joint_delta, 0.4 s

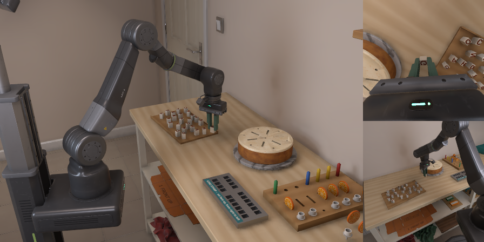R joints -35 45 73 0 62 -15, 555 274 91, 0 0 -100, -77 64 0, 19. Torso joints 466. Base. Camera 340 -1179 802, 5 91 -42, 100 -7 -4

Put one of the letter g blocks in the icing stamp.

R611463562494475258493 B500500500
